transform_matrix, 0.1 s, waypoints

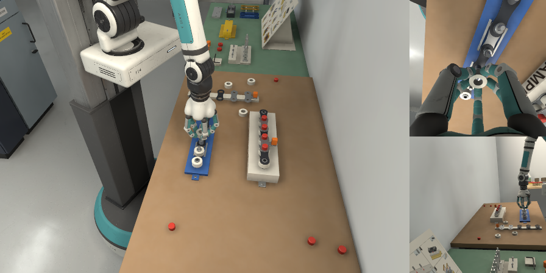R 388 -18 926, 0 0 -100, 99 -11 0, 30, tips 0 -20 147, 20 -6 146, 14 20 147, -14 20 147, -22 -6 147. Base. Camera 805 -648 1620, -39 61 -69, 85 53 0
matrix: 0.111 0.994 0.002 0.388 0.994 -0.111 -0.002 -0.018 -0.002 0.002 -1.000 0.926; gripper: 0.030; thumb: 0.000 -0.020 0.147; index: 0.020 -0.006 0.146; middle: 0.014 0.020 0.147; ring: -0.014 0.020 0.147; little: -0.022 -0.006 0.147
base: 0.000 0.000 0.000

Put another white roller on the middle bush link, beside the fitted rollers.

matrix: 0.103 0.995 -0.002 0.388 0.995 -0.103 0.003 -0.018 0.003 -0.002 -1.000 0.924; gripper: 0.016; thumb: 0.000 -0.005 0.139; index: 0.004 -0.001 0.136; middle: 0.001 0.002 0.135; ring: -0.003 0.003 0.136; little: -0.003 0.001 0.136
base: 0.000 0.001 0.000
